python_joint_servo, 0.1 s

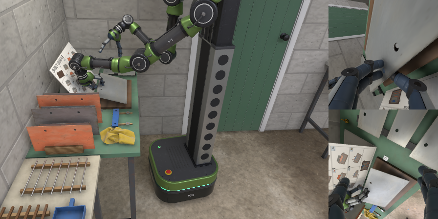R joints 36 -2 130 52 -88 141, 465 -332 986, 31 24 -92, -86 -33 -38, 126, tips 0 -75 145, 12 74 146, -12 74 147. L joints -22 42 47 16 -89 -132, 550 -105 875, -65 -46 -60, 61 16 -78, 0, tips 0 7 145, 12 -7 145, -12 -7 144. Torso joints 622. Base. Camera 536 1246 1583, -24 -80 -56, -97 25 5
right.servo_j([0.636, -0.043, 2.264, 0.911, -1.533, 2.469])
right.gripper.move(0.126)
right.move_thumb(0.000, -0.075, 0.145)
right.move_index(0.012, 0.074, 0.146)
right.move_middle(-0.012, 0.074, 0.147)
left.servo_j([-0.388, 0.728, 0.823, 0.278, -1.557, -2.301])
left.gripper.move(0.000)
left.move_thumb(0.000, 0.007, 0.145)
left.move_index(0.012, -0.007, 0.145)
left.move_middle(-0.012, -0.007, 0.144)
torso.move(0.622)
base.move(0.000, 0.000, 0.000)

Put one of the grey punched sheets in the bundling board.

right.servo_j([0.634, -0.038, 2.261, 0.910, -1.535, 2.473])
right.move_thumb(0.000, -0.076, 0.145)
right.move_index(0.012, 0.074, 0.147)
right.move_middle(-0.012, 0.075, 0.146)
left.servo_j([-0.395, 0.716, 0.828, 0.260, -1.542, -2.296])
left.move_thumb(0.000, -0.022, 0.124)
left.move_index(0.012, 0.017, 0.133)
left.move_middle(-0.012, 0.016, 0.132)
torso.move(0.621)
